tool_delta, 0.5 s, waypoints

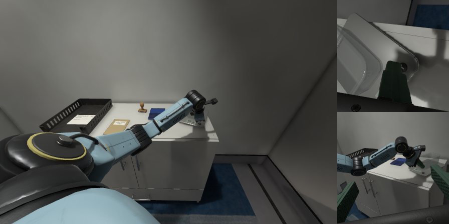R 339 180 111, -59 7 80, 80 -8 60, 110. L 192 407 580, 35 80 49, 1 52 -85, 0. Camera 477, 0 54 84, 100 0 0

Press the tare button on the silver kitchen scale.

R500500500 L505492417500500500558
